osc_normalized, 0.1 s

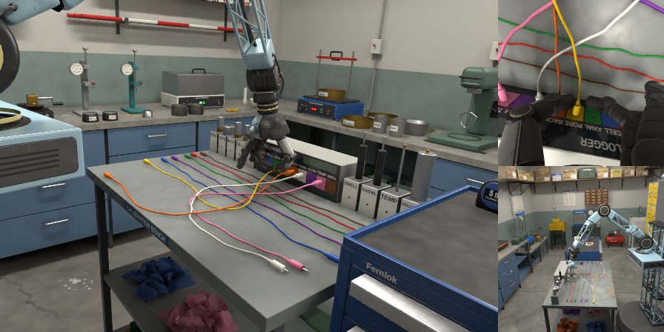R 793 -43 897, 17 -9 -98, 5 100 -8, 16, tips 0 -21 159, 30 114 165, 0 18 160, -30 116 164. Base. Camera -106 -686 1242, 74 61 -29, 65 -76 6

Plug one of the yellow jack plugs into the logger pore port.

[-0.023, 0.003, 0.016, 0.000, 0.000, 0.000, 0.69, 0.000, 0.005, -0.007, 0.000, 0.008, -0.006, 0.000, 0.000, 0.000, 0.000, 0.006, -0.006, 0.000, 0.000, 0.000]
